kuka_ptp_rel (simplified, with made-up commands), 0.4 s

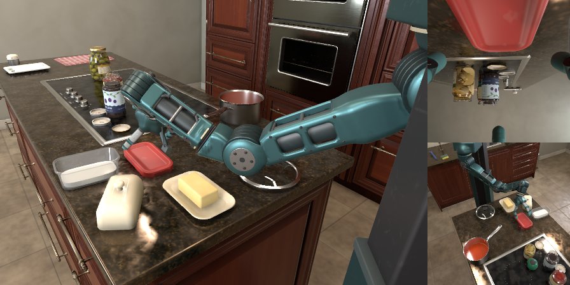R joints -80 53 68 -48 -114 -29, 336 588 103, 59 52 -62, -33 86 39, 129, tips 0 -73 153, 63 36 153, -63 36 153. Torso joints 626. Camera -445 298 478, 88 10 -46, 12 -99 2

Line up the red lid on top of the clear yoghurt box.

PTP_REL {A1 -0.11, A2 -2.91, A3 -2.99, A4 1.71, A5 3.92, A6 4.76}
GRIP(128.9)
